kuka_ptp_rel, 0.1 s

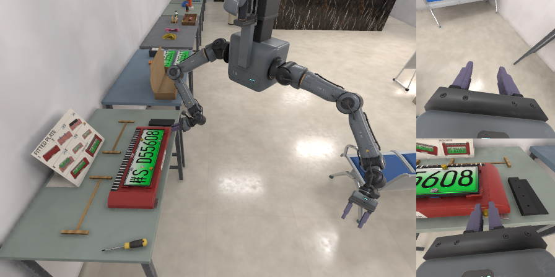R joints 59 39 -122 105 20 -108 -64, 436 -299 76, 59 -69 -43, -70 -70 16, 17. L joints -5 91 -62 51 34 30 -66, 354 845 178, 79 7 -61, 9 -100 0, 56. Torso joints 545. Base. Camera 1172 786 1100, -53 -54 -66, -71 70 1

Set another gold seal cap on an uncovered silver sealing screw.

R: PTP_REL {A1 -0.08, A2 1.97, A3 2.84, A4 1.28, A5 -0.42, A6 3.95, A7 -3.48}
R: GRIP(0.0)
